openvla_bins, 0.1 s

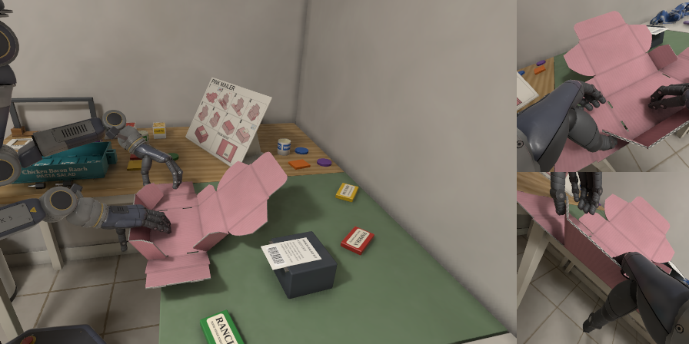R -306 172 863, 22 77 60, 85 -46 28, 96, tips 15 -12 123, 21 106 124, 3 109 124, -13 107 122, -28 105 102. L -287 44 961, 15 99 5, -99 15 -4, 61, tips 13 -8 124, 21 -84 125, 4 -84 125, -12 -85 122, -28 -87 109. Base. Camera 554, 4 -89 -45

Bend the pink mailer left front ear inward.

128 128 128 128 128 128 255 128 128 128 128 128 128 128 128 128 128 128 128 128 128 128 132 132 120 127 125 134 158 128 128 128 128 128 128 128 128 128 128 128 128 128 128 128 128 128 128
